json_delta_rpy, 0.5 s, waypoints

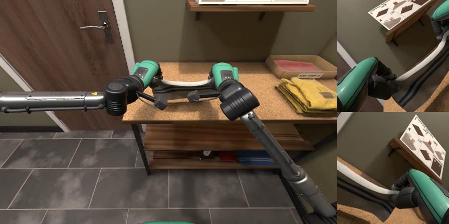R 591 -162 954, 65 -6 -76, 76 -5 65, 0, tips 14 40 125, 22 51 126, 5 54 126, -12 47 122, -28 49 109. L 588 36 961, 62 -23 -75, -70 26 -66, 0, tips 16 -35 125, 22 -50 126, 3 -50 126, -12 -47 122, -27 -88 109. Base. Head 0 38. Camera 158 0 1256, 68 0 -74, 0 -100 0

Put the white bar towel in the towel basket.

{"right": {"position": {"x": 131.4, "y": -140.6, "z": 38.6}, "rotation": {"roll": -0.2, "pitch": -9.1, "yaw": -3.4}, "thumb": {"thumb_x": 5.3, "thumb_y": 35.7, "thumb_z": -18.7}, "index": {"index_x": -3.1, "index_y": -21.4, "index_z": -10.2}, "middle": {"middle_x": 0.1, "middle_y": -11.4, "middle_z": -5.7}, "ring": {"ring_x": 0.0, "ring_y": 0.6, "ring_z": -0.1}, "little": {"little_x": 0.1, "little_y": 0.0, "little_z": 0.0}}, "left": {"position": {"x": 131.8, "y": -137.5, "z": 38.4}, "rotation": {"roll": -2.8, "pitch": -8.3, "yaw": -1.9}, "thumb": {"thumb_x": 3.8, "thumb_y": -35.4, "thumb_z": -17.9}, "index": {"index_x": -2.9, "index_y": 19.8, "index_z": -9.6}, "middle": {"middle_x": 1.5, "middle_y": 10.4, "middle_z": -5.7}, "ring": {"ring_x": 0.0, "ring_y": -0.6, "ring_z": -0.1}, "little": {"little_x": -0.3, "little_y": 0.2, "little_z": 0.3}}, "base": {"forward": -0.2, "left": 0.0, "turn_left": 0.0}}
